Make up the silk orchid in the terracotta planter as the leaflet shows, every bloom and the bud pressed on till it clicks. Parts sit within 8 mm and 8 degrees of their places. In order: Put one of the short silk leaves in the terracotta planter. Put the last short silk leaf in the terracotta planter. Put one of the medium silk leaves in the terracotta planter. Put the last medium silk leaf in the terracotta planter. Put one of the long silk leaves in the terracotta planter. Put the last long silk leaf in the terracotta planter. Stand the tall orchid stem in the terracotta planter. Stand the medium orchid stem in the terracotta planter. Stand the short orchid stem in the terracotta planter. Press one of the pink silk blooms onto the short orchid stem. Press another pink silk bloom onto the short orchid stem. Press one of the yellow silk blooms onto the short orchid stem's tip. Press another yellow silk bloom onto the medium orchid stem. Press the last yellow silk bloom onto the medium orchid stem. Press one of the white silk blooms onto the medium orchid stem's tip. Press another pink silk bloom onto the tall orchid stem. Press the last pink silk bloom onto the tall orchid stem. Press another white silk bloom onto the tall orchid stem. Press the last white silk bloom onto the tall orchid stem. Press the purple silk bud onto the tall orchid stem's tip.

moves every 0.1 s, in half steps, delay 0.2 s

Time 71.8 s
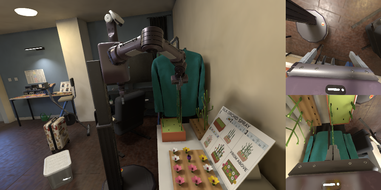C514 R560560508505579561400500508001e510480410 L434604611500600500486500599110e407468639

R498524499
R498522499
R498518499
hold
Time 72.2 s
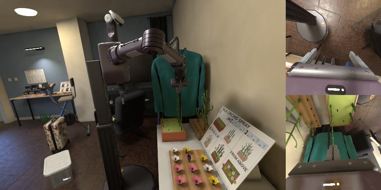C514 R559567508505579561400500508001e511482411 L434604611500600500486500599110e407468639

R498502499
hold
hold
R499510498
R502524499501500502500
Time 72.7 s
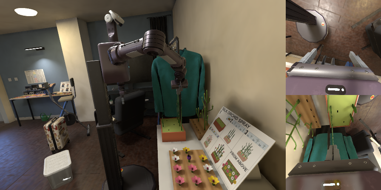C514 R559568508505579561400500508001e512483411 L434604611500600500486500599110e407468639

R502530499501502502500
R500530500
R499524498
R498514499
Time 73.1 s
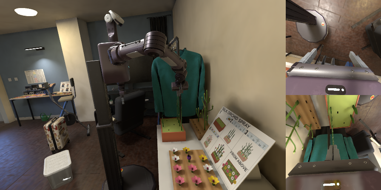C514 R560573509505579561400499509001e514485413 L434604611500600500486500599110e407468639

R496506499
hold
R498500499
hold
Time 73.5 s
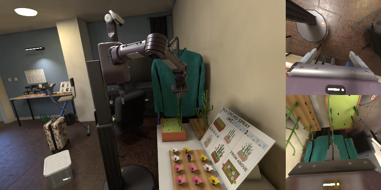C514 R560576508505579561400499509001e514486413 L434604611500600500486500599110e407468639

R499500498500500500529
hold
R498500499
hold
hold
